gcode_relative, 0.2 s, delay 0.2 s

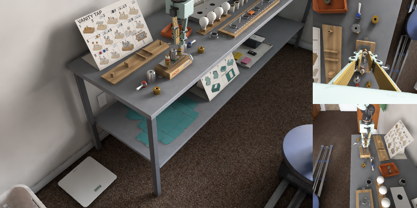R 846 388 947, 0 0 -100, -100 0 0, 23. Base. Camera -37 1519 1842, 50 -52 -69, -75 -66 -5

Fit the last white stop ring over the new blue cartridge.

G91 G1 X0.0 Y-0.1 Z-4.7 A0.0 B0.0 C0.0 S18.0
